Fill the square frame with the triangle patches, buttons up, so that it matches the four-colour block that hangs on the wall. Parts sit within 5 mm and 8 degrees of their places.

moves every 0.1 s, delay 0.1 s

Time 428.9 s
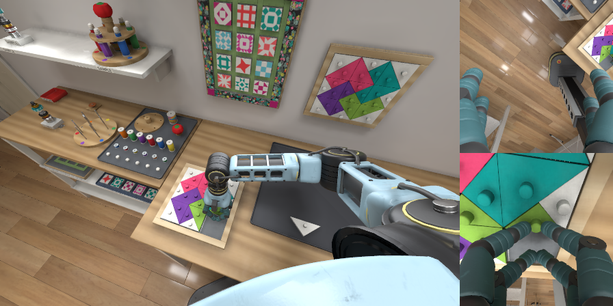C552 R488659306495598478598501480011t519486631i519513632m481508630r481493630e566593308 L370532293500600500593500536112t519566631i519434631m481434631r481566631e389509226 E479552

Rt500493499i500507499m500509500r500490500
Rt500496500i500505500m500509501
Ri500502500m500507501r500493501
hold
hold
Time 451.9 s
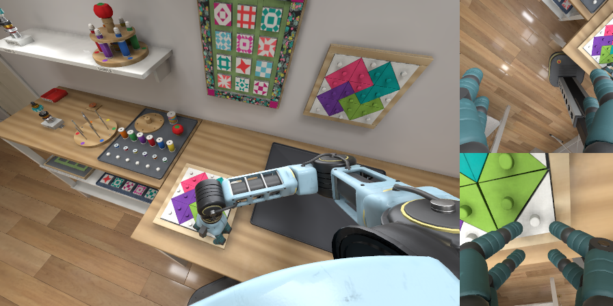C552 R487653290496599490587498452053t519464631i519534631m481534631r481466632e564595307 L370533293500600500593500536112t519566631i519434631m481434631r481566631e389509226 E479552

R536466509t500470501i500532500m500532500r500468500
R545466512t500482500i500521499m500521499r500479499
R552467513500500499500
R555474514
R556482514
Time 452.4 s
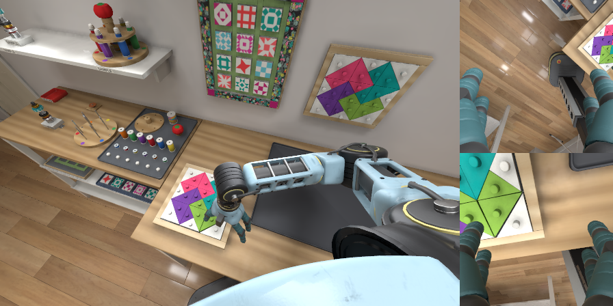C552 R501641294496599491587499451112t519435632i519565631m481565631r481435631e582585307 L370533293500600500593500536112t519566631i519434631m481434631r481566631e389509226 E479552

R553490513
R548495512
R538498509
R528499506
R516500503
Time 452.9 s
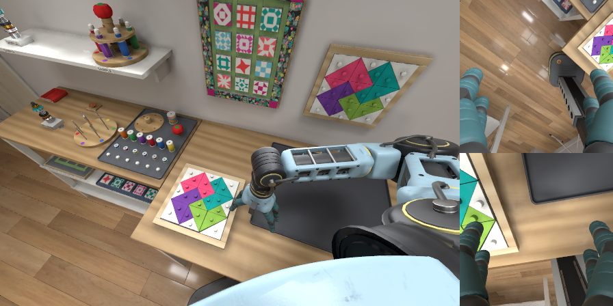C552 R520638299496599491587498451112t519435632i519565631m481566631r481434631e598574300 L370533293500600500593500536112t519566631i519434631m481434631r481566631e389509226 E479552

hold
R503500500
hold
hold
hold
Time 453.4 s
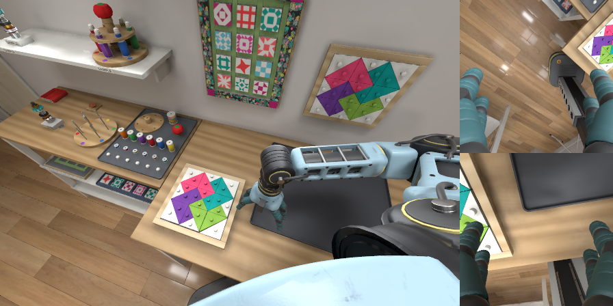C552 R523638300497599490587498451112t519435632i519565631m481566631r481434631e600573299 L370533293500600500593500536112t519566631i519434631m481434631r481566631e389509226 E479552

hold
hold
hold
hold
hold
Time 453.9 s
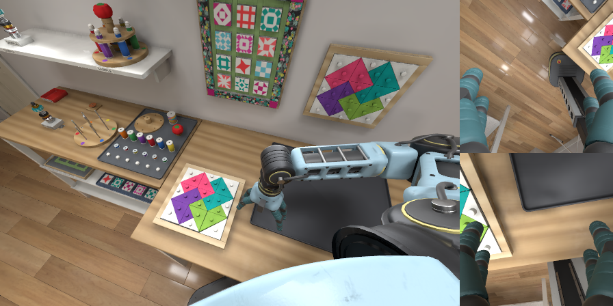C552 R523638300497599490587498451112t519435632i519565631m481566631r481434631e600573299 L370533293500600500593500536112t519566631i519434631m481434631r481566631e389509226 E479552

done
